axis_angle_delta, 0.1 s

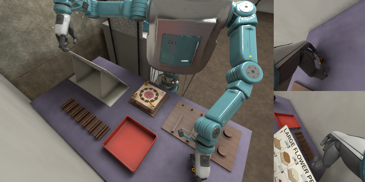R 381 -491 324, 0 0 -100, 100 4 0, 29, tips 16 17 107, 16 77 107, 6 44 74. L 682 137 -4, 0 -1 -100, -98 -21 0, 30, tips 16 -16 107, 16 -77 108, 6 -44 74. Base. Camera 830 -54 656, -61 -18 -77, -25 97 -3

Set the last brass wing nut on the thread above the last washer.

right gripper: 2.9; thumb: 0.0 -0.1 0.0; index: 0.0 0.0 0.0; middle: 0.0 0.0 0.0
left position: 0.0 0.0 0.0; gripper: 2.3; thumb: 0.1 -0.5 0.0; index: 0.1 0.5 0.0; middle: 0.0 0.0 0.0
